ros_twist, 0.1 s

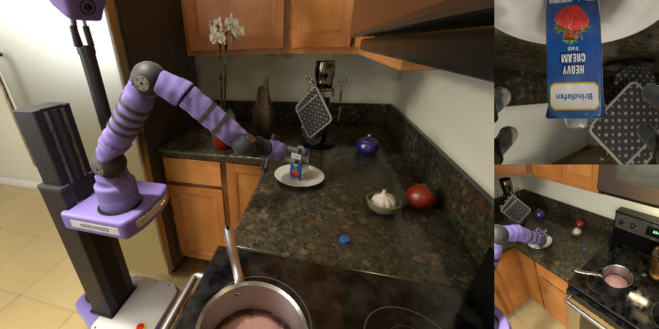R 686 245 120, 53 75 -39, -82 57 0, 105, tips 18 -61 147, 18 61 147, -18 61 147, -18 -60 147. Camera 776 -655 499, -26 87 -43, 96 27 -3

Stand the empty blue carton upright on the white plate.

twist: {linear: {x: -0.046, y: -0.065, z: 0.178}, angular: {x: -0.11, y: 0.09, z: 0.03}}
gripper: {position: 0.106}
thumb: {thumb_x: 0.000, thumb_y: 0.000, thumb_z: 0.000}
index: {index_x: 0.000, index_y: 0.000, index_z: 0.000}
middle: {middle_x: 0.000, middle_y: 0.000, middle_z: 0.000}
ring: {ring_x: 0.000, ring_y: 0.000, ring_z: 0.000}
